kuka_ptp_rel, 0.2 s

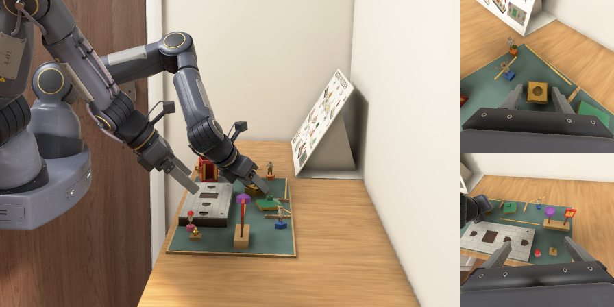R joints 22 27 28 135 33 -28 119, 462 -160 130, 68 18 -71, 25 -97 0, 110. L joints 3 73 34 88 66 -80 127, 603 116 33, 54 47 -70, 66 -75 0, 60. Torso joints 521. Base. Camera 627 -1510 550, -5 96 -26, 100 6 1

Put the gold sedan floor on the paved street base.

L: PTP_REL {A1 0.13, A2 0.39, A3 -0.24, A4 -0.56, A5 -0.28, A6 0.40, A7 -0.16}
